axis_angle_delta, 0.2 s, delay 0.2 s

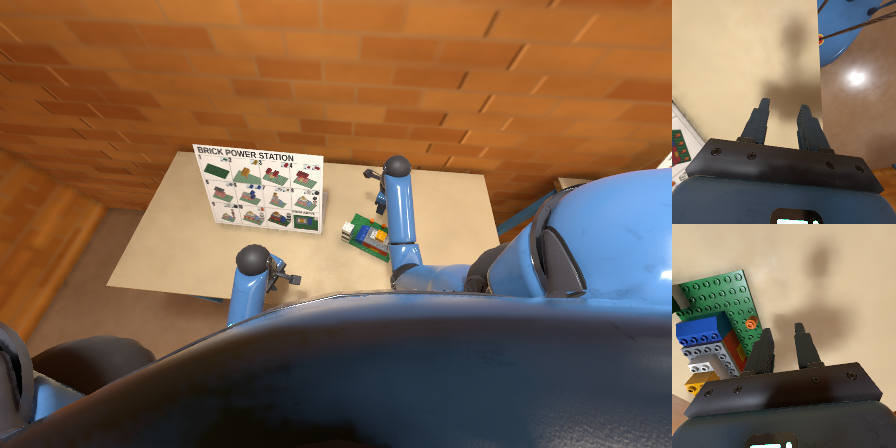R 467 -277 800, 0 0 -100, 75 -66 0, 31. L 279 139 807, 0 0 -100, -76 66 0, 40. Base. Camera 90 -13 1536, 43 -9 -90, -22 -98 0

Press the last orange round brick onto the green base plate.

right position: 10.3 -1.0 0.5; rotation: 0.96 -0.28 0.10 0.1
left position: 0.0 0.0 0.0
base: 0.0 0.0 0.0
